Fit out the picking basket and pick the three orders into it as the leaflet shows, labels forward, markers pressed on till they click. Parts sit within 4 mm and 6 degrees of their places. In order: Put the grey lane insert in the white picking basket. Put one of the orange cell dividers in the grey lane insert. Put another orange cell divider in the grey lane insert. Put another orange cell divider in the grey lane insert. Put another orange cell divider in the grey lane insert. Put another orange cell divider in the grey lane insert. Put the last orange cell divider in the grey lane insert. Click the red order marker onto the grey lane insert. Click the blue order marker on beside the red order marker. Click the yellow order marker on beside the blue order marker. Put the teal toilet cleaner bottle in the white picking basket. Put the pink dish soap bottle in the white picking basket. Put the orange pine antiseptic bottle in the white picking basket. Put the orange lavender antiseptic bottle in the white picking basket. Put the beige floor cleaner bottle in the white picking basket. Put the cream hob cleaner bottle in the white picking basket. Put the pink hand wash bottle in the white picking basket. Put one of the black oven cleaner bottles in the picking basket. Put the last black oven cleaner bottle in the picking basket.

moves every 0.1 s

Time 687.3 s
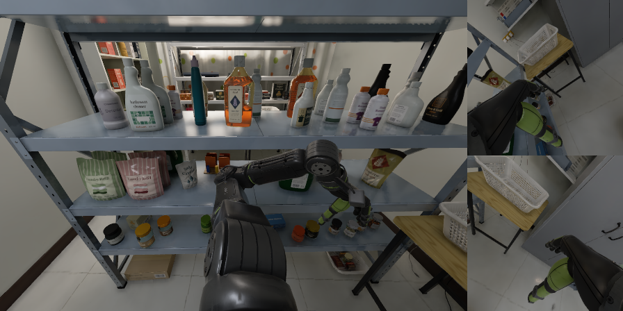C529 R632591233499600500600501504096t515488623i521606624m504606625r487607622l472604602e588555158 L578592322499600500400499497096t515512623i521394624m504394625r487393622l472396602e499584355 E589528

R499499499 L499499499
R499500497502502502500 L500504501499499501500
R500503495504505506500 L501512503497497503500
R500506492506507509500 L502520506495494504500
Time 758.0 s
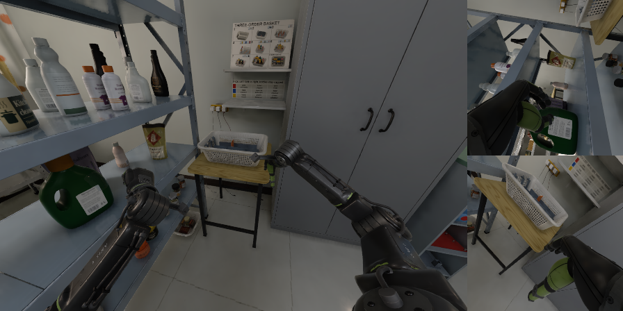C529 R541601388503599514494486599096t515490624i521599626m504603625r487604621l472603603e595588313 L421585346425561527506546412017t515470624i523437626m506437626r490460566l479461560e420605260 E471529

B482503516
B491501508
L499500501
hold
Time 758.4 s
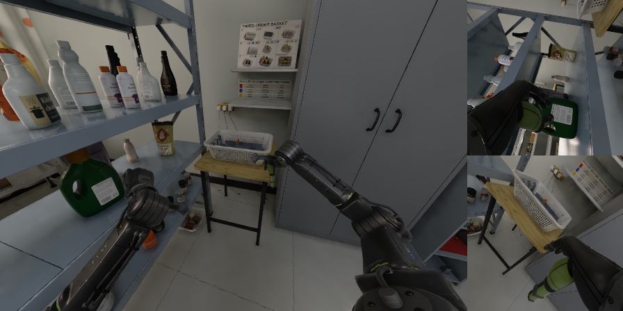C529 R541601388503599514494486599096t515490624i521599626m504603625r487604621l472603603e595588313 L421585346425561527506546412017t515470624i523437626m506437626r490460566l479461560e420605260 E471529

hold
hold
hold
hold
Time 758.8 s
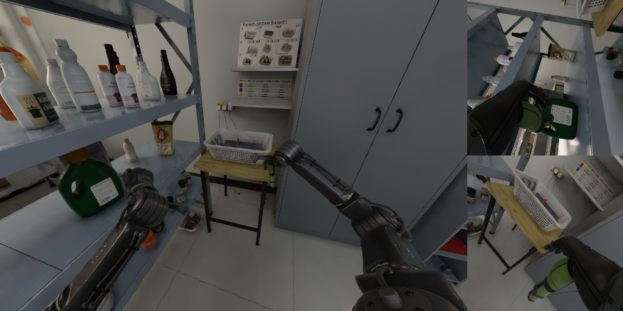C529 R541601388503599514494487599096t515490624i521599626m504603625r487604621l472603603e595588313 L421585346425561527506546412017t515470624i523437626m506437626r490460566l479461560e420605259 E471529

hold
hold
L494499486500496500500t500497499i500503499m500502499
L488499472501491500500t501491498i500506498m500505498r500500499l500500498
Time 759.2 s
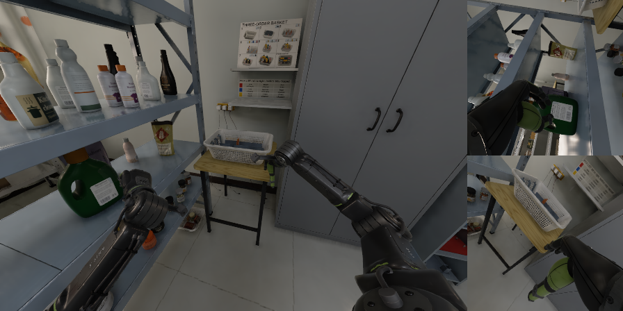C529 R541601387503599514494487599096t515490624i521599626m504603625r487604621l472603603e595588312 L420586342424561523510546412015t515468624i523438625m506438625r490460566l479461560e419606258 E471529

L482500462501487499500t500497499i500503499m500502499r499500500l500500499
L479500456501485499500t500492498i499504499m500504499r500500498l500500498
L478500454501484500500t501487496i499506499m500506498r500500497l500500497
L478500454501483500500t501485495i499507498m500507497
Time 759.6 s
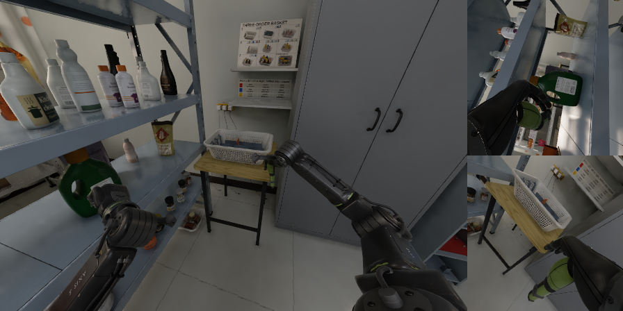C529 R541601388503599514494487599096t515490624i521599626m504603625r487604621l472603603e595588313 L411586323421561508529548417000t516456621i523445624m506444623r490460563l479461557e416610252 E471529

L478500454501483500500t500505502i501498501m500499501r500500502l500500502e488503488
L478500453500483500500t499512504i501495502m500494503r500500502l500501503e490505486
L478500453500483499500r500500502l500500502e504515485
L478500453501483499500r500500501l500500501e516523484
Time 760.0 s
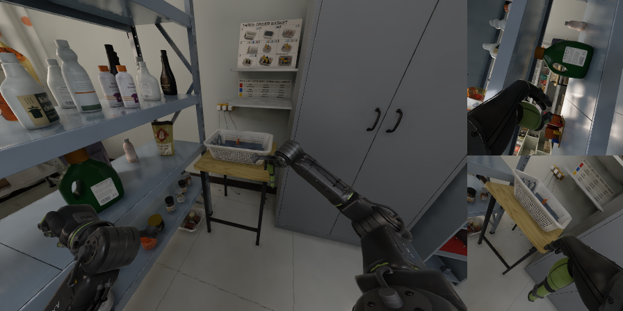C529 R541601388503599514494487599096t515490624i521599626m504603625r487604621l472603603e595588313 L402587303422562489549548427010t515466624i524441626m506440625r490460565l478461559e414614246 E471529

L478501453501483500500i500499500e518523484
L477501453500483500500e514519484
L476500453500483500500e510515484
L475500454501483500500e508513484
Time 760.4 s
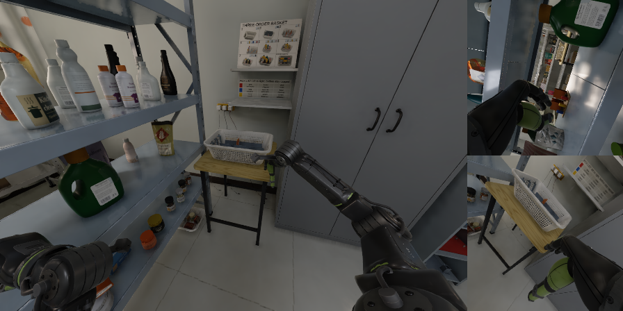C529 R541601388503599514494487599096t515490624i521599626m504603625r487604621l472603603e595588313 L392587282428563471565549442012t515467624i524440626m506440625r490460566l478461560e420623238 E471529

L471501458501484500500e509512484
L467501463500486500500e501508484
L463501472500488500500e495504486
L460502483500491500500e498503492
